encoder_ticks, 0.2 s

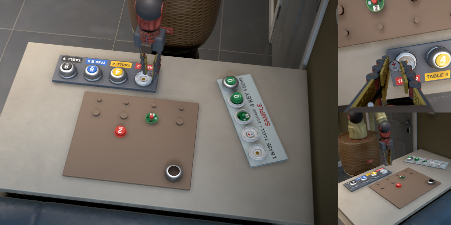R joints 0 6 42 104 1 28 3, 481 2 96, 0 0 -100, -6 -100 0, 22. Torso joints 252. Base. Camera 1612 243 1426, -59 -9 -80, -18 98 2
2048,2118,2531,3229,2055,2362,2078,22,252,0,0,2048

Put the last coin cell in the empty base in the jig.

2078,2108,2540,3247,2042,2346,2060,16,252,0,0,2048
